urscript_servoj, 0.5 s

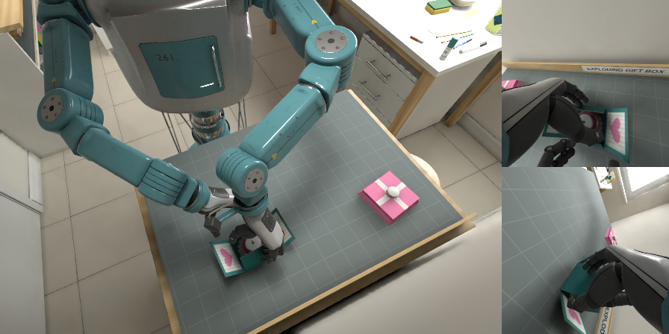R joints 80 1 -73 57 85 -61 -70, 573 89 74, 39 4 -92, -34 93 -10, 64, tips 15 7 125, 21 86 125, 4 86 125. L joints 97 20 -99 70 71 -75 121, 635 124 88, 6 -42 -90, -47 -81 35, 64, tips 15 -7 124, 22 -86 126, 4 -86 125. Torso joints 297. Base. Camera 786 135 695, -51 2 -86, 11 99 -4
servoj([1.3910, 0.0189, -1.2797, 1.0023, 1.4771, -1.0574, -1.2217]) # right
rq_move(85) # right
set_thumb([0.015, 0.007, 0.125]) # right
set_index([0.021, 0.086, 0.125]) # right
set_middle([0.004, 0.086, 0.125]) # right
servoj([1.6871, 0.3576, -1.7311, 1.2270, 1.2409, -1.3172, 2.1173]) # left
rq_move(84) # left
set_thumb([0.015, -0.007, 0.124]) # left
set_index([0.022, -0.086, 0.126]) # left
set_middle([0.004, -0.086, 0.125]) # left
set_torso([0.297])
set_base([0.000, 0.000, 0.0000])

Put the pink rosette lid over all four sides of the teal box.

servoj([1.3882, 0.1057, -1.3311, 1.1781, 1.4626, -1.0286, -1.1121]) # right
servoj([1.6780, 0.3227, -1.7201, 1.1030, 1.2566, -1.2951, 2.0286]) # left
rq_move(85) # left
set_index([0.022, -0.087, 0.126]) # left
set_middle([0.004, -0.086, 0.126]) # left
set_base([0.000, 0.000, 0.0001])
